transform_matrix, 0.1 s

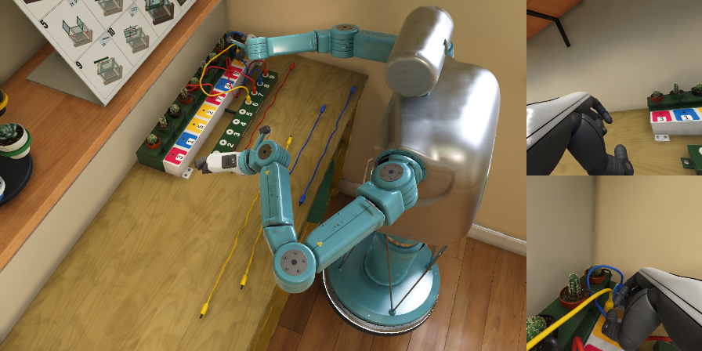R 742 -293 881, 56 -3 -83, 0 -100 4, 1, tips 17 35 107, 18 57 109, 6 45 62. L 556 266 976, 41 -23 -88, -81 -53 -24, 27, tips 16 -18 106, 16 -76 108, 6 -44 74. Base. Camera 129 935 2035, 23 -54 -81, -92 -39 0
right matrix: 0.827 -0.003 0.562 0.742 0.018 -0.999 -0.032 -0.293 0.562 0.036 -0.827 0.881; gripper: 0.001; thumb: 0.017 0.035 0.107; index: 0.018 0.057 0.109; middle: 0.006 0.045 0.062
left matrix: 0.412 -0.813 0.411 0.556 -0.816 -0.530 -0.231 0.266 0.405 -0.240 -0.882 0.976; gripper: 0.027; thumb: 0.016 -0.018 0.106; index: 0.016 -0.076 0.108; middle: 0.006 -0.044 0.074
base: 0.000 0.000 0.000

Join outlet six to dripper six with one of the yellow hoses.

right matrix: 0.827 -0.003 0.562 0.741 0.018 -0.999 -0.032 -0.292 0.562 0.037 -0.826 0.879; thumb: 0.019 0.045 0.102; index: 0.020 0.047 0.102
left matrix: 0.412 -0.813 0.410 0.556 -0.816 -0.530 -0.231 0.266 0.405 -0.239 -0.882 0.976; gripper: 0.028; thumb: 0.016 -0.018 0.107; index: 0.017 -0.076 0.108
